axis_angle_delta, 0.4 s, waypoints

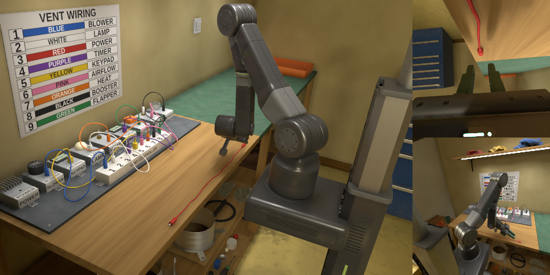R 333 -289 59, -2 -82 -57, 100 -2 0, 23. Base. Camera -54 988 695, 35 -83 -43, -90 -42 7

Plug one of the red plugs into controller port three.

position: -0.1 -4.6 -4.1; rotation: 0.93 -0.23 -0.28 0.1
base: 0.0 0.0 0.0
